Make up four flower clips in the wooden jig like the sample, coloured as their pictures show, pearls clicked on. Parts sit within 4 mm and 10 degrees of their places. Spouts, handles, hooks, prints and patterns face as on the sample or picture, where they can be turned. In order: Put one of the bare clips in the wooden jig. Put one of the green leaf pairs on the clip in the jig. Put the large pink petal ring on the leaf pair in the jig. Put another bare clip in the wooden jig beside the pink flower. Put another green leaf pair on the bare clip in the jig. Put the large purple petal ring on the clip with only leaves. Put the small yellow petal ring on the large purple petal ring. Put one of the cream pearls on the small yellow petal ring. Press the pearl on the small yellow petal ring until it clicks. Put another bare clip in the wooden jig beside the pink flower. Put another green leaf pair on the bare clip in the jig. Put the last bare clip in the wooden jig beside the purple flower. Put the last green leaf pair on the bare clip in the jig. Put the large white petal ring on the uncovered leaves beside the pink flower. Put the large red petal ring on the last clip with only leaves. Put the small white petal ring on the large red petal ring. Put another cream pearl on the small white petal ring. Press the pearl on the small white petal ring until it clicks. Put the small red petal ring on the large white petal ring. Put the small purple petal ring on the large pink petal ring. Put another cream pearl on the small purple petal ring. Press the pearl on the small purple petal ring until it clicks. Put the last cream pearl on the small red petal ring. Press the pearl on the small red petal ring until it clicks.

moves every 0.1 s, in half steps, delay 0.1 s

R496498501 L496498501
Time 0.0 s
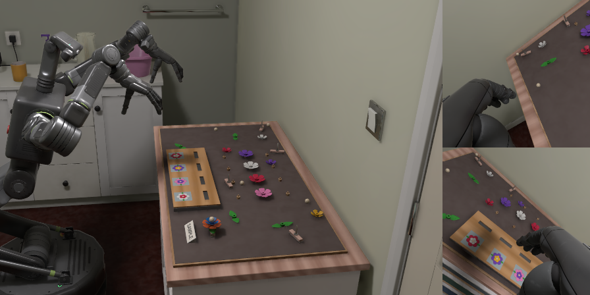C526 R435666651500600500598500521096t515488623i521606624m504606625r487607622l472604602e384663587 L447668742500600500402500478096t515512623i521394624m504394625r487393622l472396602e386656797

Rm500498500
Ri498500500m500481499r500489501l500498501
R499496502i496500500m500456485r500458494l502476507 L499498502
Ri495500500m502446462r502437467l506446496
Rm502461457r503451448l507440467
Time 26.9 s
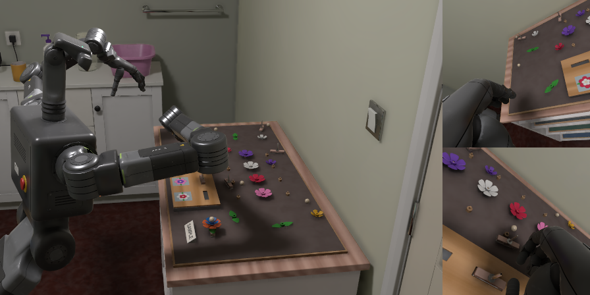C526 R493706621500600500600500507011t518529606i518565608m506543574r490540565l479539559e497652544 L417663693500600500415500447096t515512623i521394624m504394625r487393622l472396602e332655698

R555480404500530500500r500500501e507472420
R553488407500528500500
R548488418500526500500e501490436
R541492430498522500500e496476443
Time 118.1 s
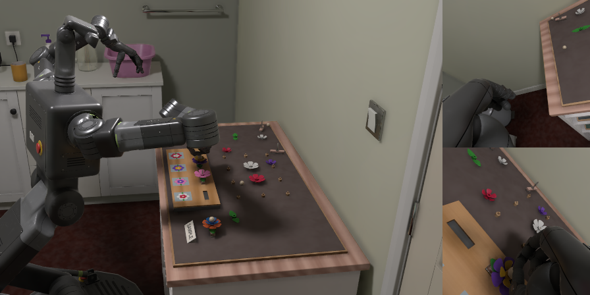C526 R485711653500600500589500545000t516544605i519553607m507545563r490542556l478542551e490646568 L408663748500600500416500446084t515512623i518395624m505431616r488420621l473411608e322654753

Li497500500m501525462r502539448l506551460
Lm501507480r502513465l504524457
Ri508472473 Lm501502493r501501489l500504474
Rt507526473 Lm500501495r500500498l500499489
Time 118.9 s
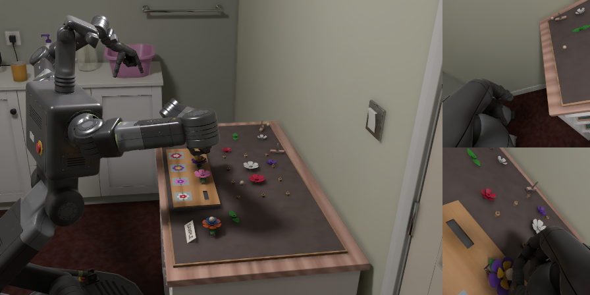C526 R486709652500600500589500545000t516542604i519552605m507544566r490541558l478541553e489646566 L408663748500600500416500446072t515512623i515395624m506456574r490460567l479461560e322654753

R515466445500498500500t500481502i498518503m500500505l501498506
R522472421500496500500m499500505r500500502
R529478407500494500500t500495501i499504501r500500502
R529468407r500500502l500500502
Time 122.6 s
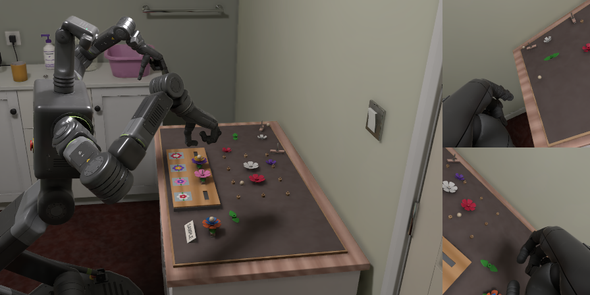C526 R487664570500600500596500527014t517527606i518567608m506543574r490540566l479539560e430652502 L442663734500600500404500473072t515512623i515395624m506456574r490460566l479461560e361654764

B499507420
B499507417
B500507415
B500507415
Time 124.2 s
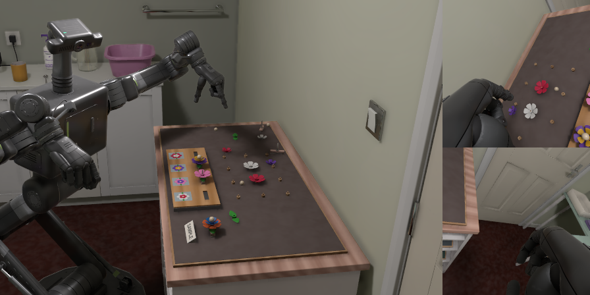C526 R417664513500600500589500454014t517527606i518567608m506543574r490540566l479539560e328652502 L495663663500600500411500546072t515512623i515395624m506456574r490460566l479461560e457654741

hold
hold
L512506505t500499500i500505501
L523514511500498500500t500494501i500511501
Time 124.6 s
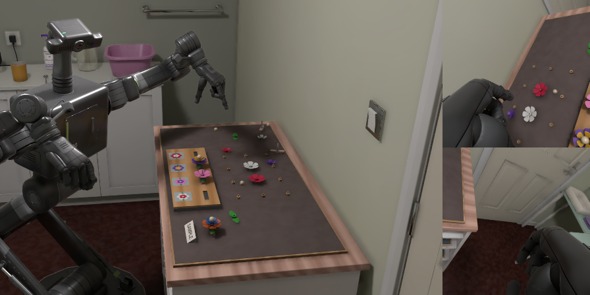C526 R416664513500600500588500453014t517527606i518567608m506543574r490540566l479539560e327652503 L496663663500600500412500547070t515512623i515397624m506456574r490460566l479461560e457654741

L535520516500490500500t500489501i500515499
L539522517500478500500t500486500i500513493
L544524518500468500500t500487495i500513485
L546526520500464500500t500488489i501511485
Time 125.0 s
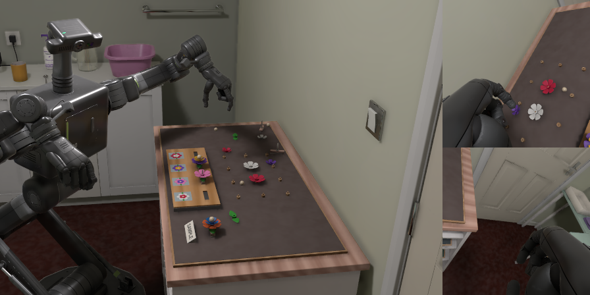C526 R416664513500600500588500453014t517527606i518567608m506543574r490540566l479539560e327652503 L504668666500600500406500535044t515496623i515417617m506456574r490460566l479461560e457656741

L546526520500462500500t500488484i501510491
L546528520500460498500t501490488i502510497
L546528520501458498500t501489493i501506499
L546528520502460500500t501490498i501505500
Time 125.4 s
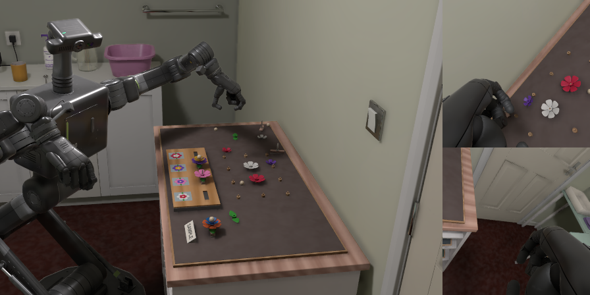C526 R416664513500600500588500453014t517527606i518567608m506543574r490540566l479539560e327652503 L513674670500600500400500508023t516481607i517430608m506456574r490460566l479461560e459657739

L546526520500460500500t500496499i500504500
L546526520500460500500
L546526520500460500500t500501500
L546526520500460500500t501497500
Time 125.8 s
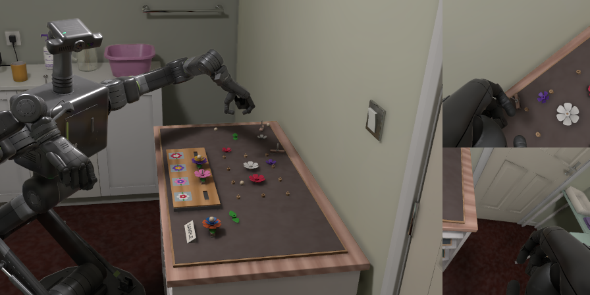C526 R416664513500600500588500453014t517527606i518567608m506543574r490540566l479539560e327652503 L522679674500600500402500481017t517477607i517433608m506457574r490460566l479461560e463657736

L546526520500460498500
L546526522501460498500t500498499i500503499
L544526522502460500500t500493497i501508496m500500498r500500498l500500498e522498474
L544526520500460500500t500499500i500501500m500499500r500501500l500500499e521496474
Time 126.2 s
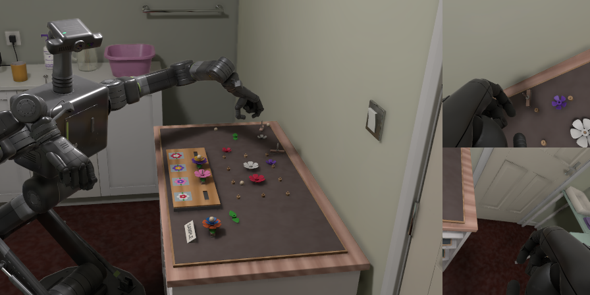C526 R416664513500600500588500453014t517527606i518567608m506543574r490540566l479539560e327652503 L532685678500600500411500455011t517472605i518437606m506457574r490459566l479461559e467657731

L546526520500460498500i499497501m500500501
L546526520500462500500r500500501l500500501
L544528520502462500500
L544526520502460500500
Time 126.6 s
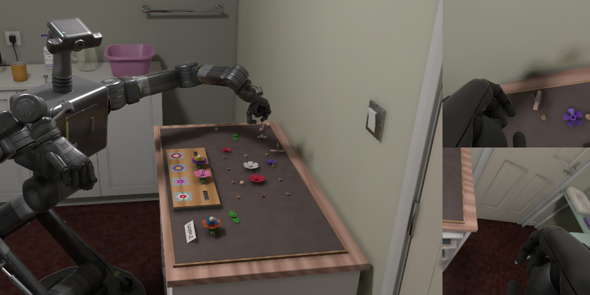C526 R416664513500600500588500453014t517527606i518567608m506543574r490540566l479539560e327651503 L541691682499600500426500432013t517473606i517434607m506457574r490460566l478461559e472658725

L544528520500460498500
L544528520500460498500
L544530518500460500500
L544532518500460500500
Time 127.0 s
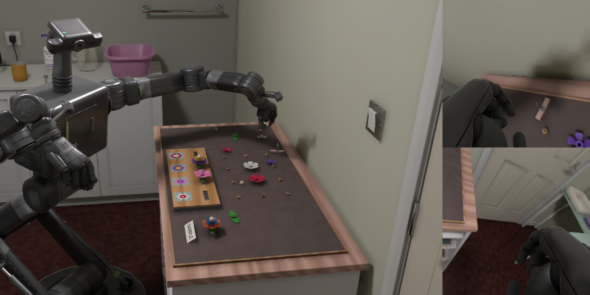C526 R416664513500600500588500453014t517527606i518567608m506543574r490540566l479539560e327651503 L550697686500600500448500415013t517473606i517434607m506457574r490460566l478461560e477659716

L539536517500460500500
L537536518501460498500
L532536515501462498500
L528538514500464498500
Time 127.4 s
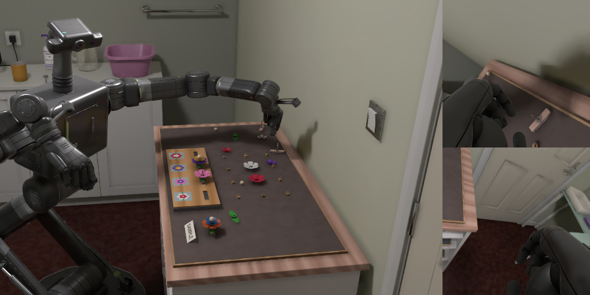C526 R417664513500600500588500453014t517527606i518567608m506543574r490540566l479539560e327651503 L558705690500600500473500404013t517473606i517434607m506457574r490460566l478461560e482661704

L519536512500470500500
L513532509500474500500
L507528504502482500500
L505524503501490498500
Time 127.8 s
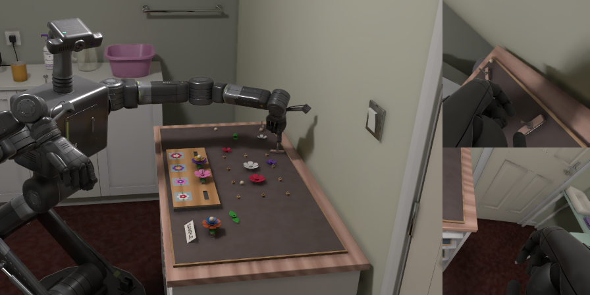C526 R417664513500600500588500453014t517527606i518567608m506543574r490540566l479539560e327651503 L561712691499600500491500400013t517473606i517434607m506457574r490460566l478461560e485664694

L500516502
L499506502500498500500
hold
hold
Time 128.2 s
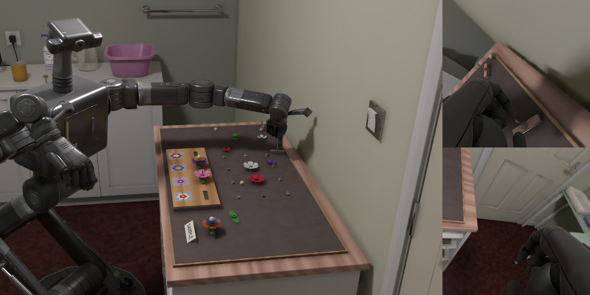C526 R416664513500600500588500453014t517527606i518567608m506543574r490540566l479539560e327651503 L562714691500600500493500400013t517473606i517434607m506457574r490460566l478461560e485665692

hold
hold
L496516507
L492536516
L489544521500500498500
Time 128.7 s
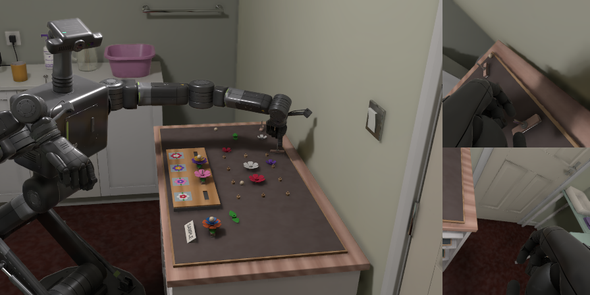C526 R416664513500600500588500453014t517527606i518567608m506543574r490540566l479539560e327651503 L561717693500600500493500400013t517473606i517434607m506457574r490460566l478461560e485666694

L488538519
L491528513
L493522506
L498510500
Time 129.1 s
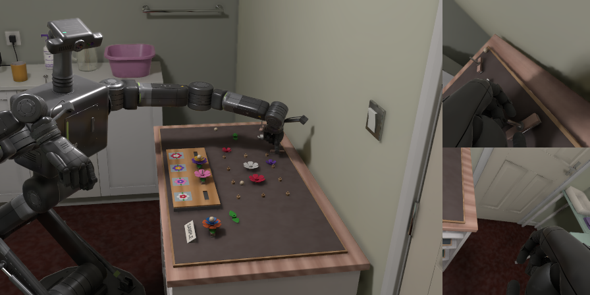C526 R416664513500600500588500453014t517527606i518567608m506543574r490540566l479539560e327651503 L560724695501600500493500400013t517473606i517434607m506457574r490460566l478461560e484669698

L498504500
hold
hold
hold
L498500500
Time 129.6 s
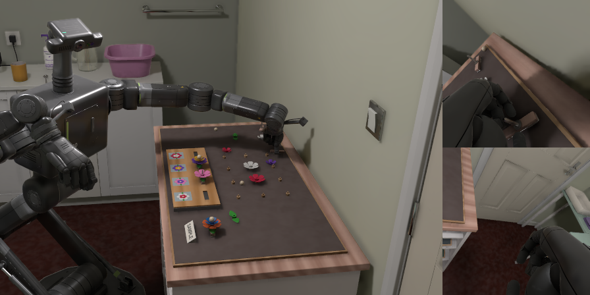C526 R416664513500600500588500453014t517527606i518567608m506543574r490540566l479539560e327651503 L560725695500600500493500400013t517473606i517434607m506457574r490460566l478461560e484670698

L499504502498502500500
L499508502
L499508502
L498506500
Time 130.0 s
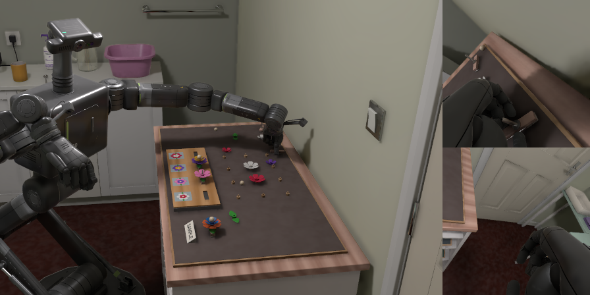C526 R416664513500600500588500453014t517527606i518567608m506543574r490540566l479539560e327651503 L560727695500600499492499400013t517473606i517434607m506457574r490460566l478461560e484670698

L498506499
L498504500
L498504500
L498504500
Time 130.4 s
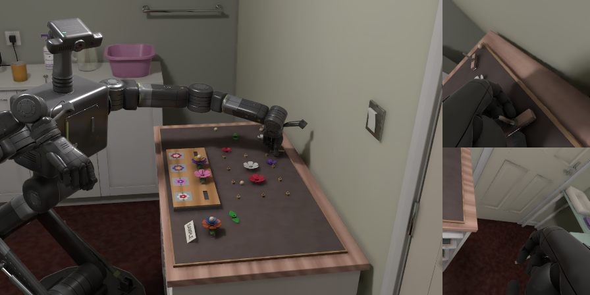C526 R416664513500600500588500453014t517527606i518567608m506543574r490540566l479539560e327651503 L560728695500600499492499400013t517473606i517434607m506457574r490460566l478461560e484671698

L498506500
L500496500
Li500500501
hold
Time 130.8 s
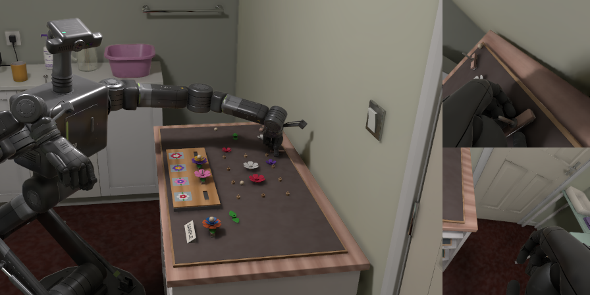C526 R416664513500600500588500453014t517527606i518567608m506543574r490540566l479539560e327651503 L560728695500600499492499400013t517473606i517433607m506457574r490460566l478461560e484671698

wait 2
L498498500
L498496500
L498490500502500501500
L500488500
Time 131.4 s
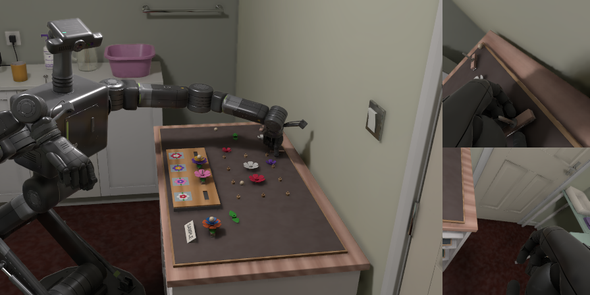C526 R416664513500600500588500453014t517527606i518567608m506543574r490540566l479539560e327651503 L560727695500600500492500400013t517473606i517434608m506457574r490460566l478461560e484671698

hold
L498496500
hold
hold
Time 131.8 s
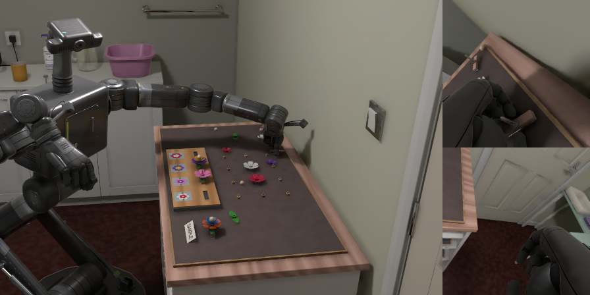C526 R416664513500600500588500453014t517527606i518567608m506543574r490540566l479539560e327651503 L560727695499600500492500400013t517473606i517434608m506457574r490460566l478461560e484670697

Lt500497500i500503500
Lt500495500i500505500
hold
Li500505500
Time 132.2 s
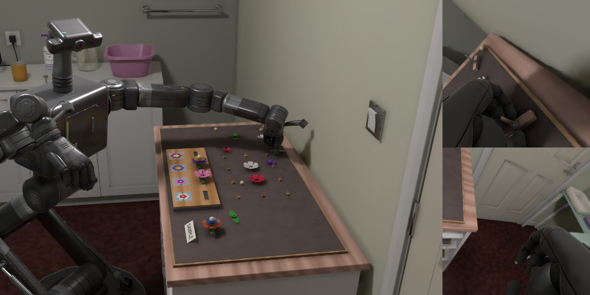C526 R416664513500600500588500453014t517527606i518567608m506543574r490540566l479539560e327651503 L560727695499600500492500400007t517469606i518437608m506457574r490460566l478461560e484670697

Lt500498500i500505500
Lt500498500i500505500
Lt500498500i501505500
Lt500501500i500502499
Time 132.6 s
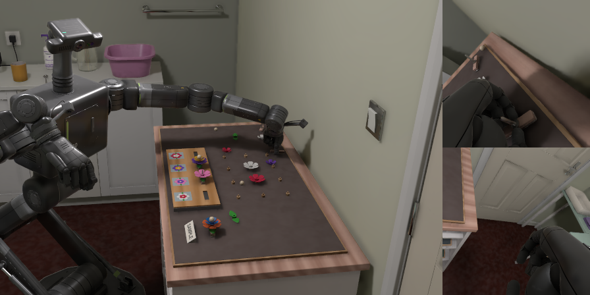C526 R416664513500600500588500453014t517527606i518567608m506543574r490540566l479539560e327651503 L560726695499600500492500400003t517467607i518442609m506457574r490460566l478461560e484670697

Lt501498498i501503497m500500498r500500498l501500499
Lt501495497i501505496m500500497r500500497l501500497
Lm500500497r500500497
Lt500494498i501506498m500500497r500500497l501500497
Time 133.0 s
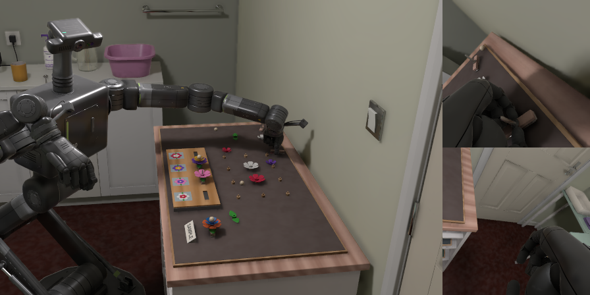C526 R416664513500600500588500453014t517527606i518567608m506543574r490540566l479539560e327651503 L560727695499600500492500400002t518466606i518442608m506457572r490460564l479461557e484670697

Lm500500497r500500497
Li501507497m500500497r500500497l500500498
Lm500500497r500500497l500500498
hold
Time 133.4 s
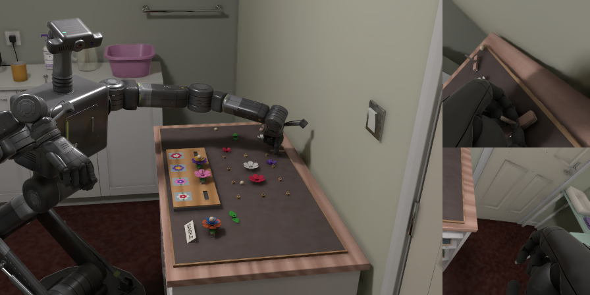C526 R416664513500600500588500453014t517527606i518567608m506543574r490540566l479539560e327651503 L560727695499600500492500400002t517466606i518443608m506457568r490460560l479461554e484670697

L498490500m500500497r500499497l500499498
L498478500
L498458500500504500500m500500497l500499498
L498438500499510502500m500499498r499499499
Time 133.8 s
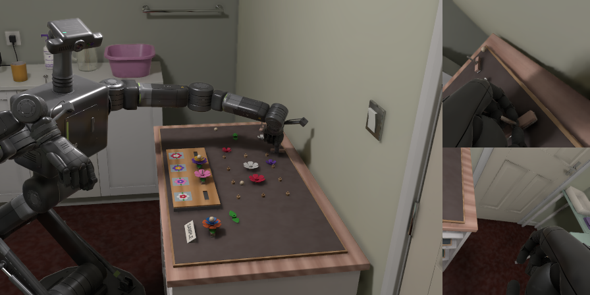C526 R417664513500600500588500453014t517527606i518567608m506543574r490540566l479539560e327651503 L560723695499600500492500400002t517466606i518443608m506457564r491459557l479460552e484669698

L489420490499518504500
L476412471498526507500
L461422448498532507500m500499499r500498499l500499499
L445442427498534509500
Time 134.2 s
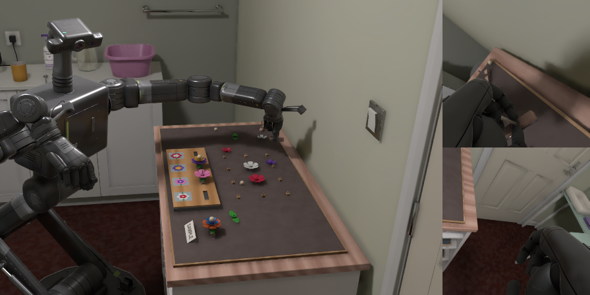C526 R416664513500600500588500453014t517527606i518567608m506543574r490540566l479539560e327651503 L556707690496600499475498403003t517466606i518443608m506455563r490458556l478459551e482662704

L434468415498534509500
L430484408498534509500
L430494406498534509500e500478500
L429498404498534509500e501462494
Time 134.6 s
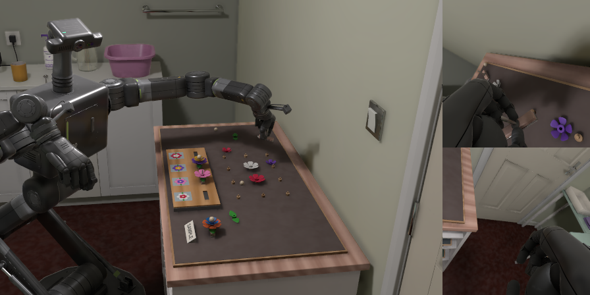C526 R417664513500600500588500453014t517527606i518567608m506543574r490540566l479539560e327651503 L543703672491600500454496412003t517466606i518443608m506455562r490457556l478458551e481660707

L428498406496534509500e501452487
L428498406496534509500e503448477
L430498406496534509500e503446468
L430500406498534511500e505454460
